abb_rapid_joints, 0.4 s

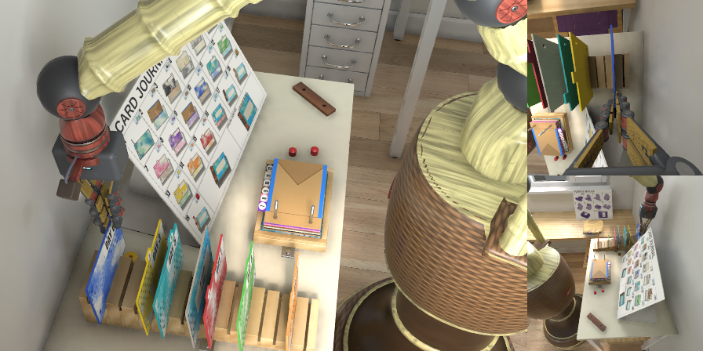R joints -39 36 16 71 2 60 111, 564 437 962, -7 -2 -100, 95 30 -7, 2. Torso joints 220. Camera 99 953 1876, 24 -59 -77, -90 -43 5
MoveAbsJ [-38.7,36.1,15.9,71.4,1.6,60.2,110.5], vmax, fine, tool0;
g_MoveTo 2.1;
Set_torso [219.6];

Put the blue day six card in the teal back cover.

MoveAbsJ [-38.2,34.3,15.3,72.0,1.7,62.3,110.0], vmax, fine, tool0;
g_MoveTo 0.0;
